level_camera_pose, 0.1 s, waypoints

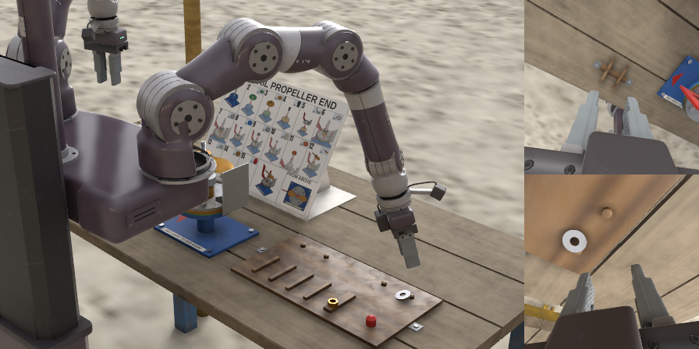R 302 869 1484, 29 96 1, -6 1 100, 45. L -374 636 1935, 0 100 0, 90 0 -44, 30. Base. Camera 945, 0 42 91, 100 0 0
R576717621529596501494501600045 L407659734500600500590500456030 B500500500

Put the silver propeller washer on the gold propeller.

R576718621528596501495500600045 L407659734500600501590500456030 B467528462
